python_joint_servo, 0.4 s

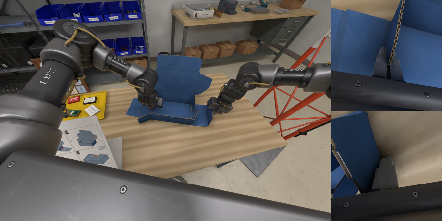R joints 98 29 -117 100 -56 8 -20, 527 -180 23, -1 19 -98, 1 -98 -19, 0. L joints 100 17 -123 114 -62 -31 7, 543 152 23, 48 2 -88, 3 -100 0, 2. Torso joints 672. Base. Head 10 54. Camera 121 12 560, 59 10 -80, 17 -98 0
right.servo_j([1.718, 0.502, -2.044, 1.743, -0.973, 0.131, -0.344])
right.gripper.move(0.000)
left.servo_j([1.741, 0.292, -2.143, 1.993, -1.084, -0.548, 0.114])
left.gripper.move(0.002)
torso.move(0.672)
base.move(0.000, 0.000, 0.000)
head.move(0.175, 0.934)

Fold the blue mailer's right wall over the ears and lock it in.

right.servo_j([1.726, 0.590, -1.970, 1.773, -0.904, 0.210, -0.371])
left.servo_j([1.730, 0.303, -2.140, 1.973, -1.060, -0.522, 0.069])
left.gripper.move(0.000)
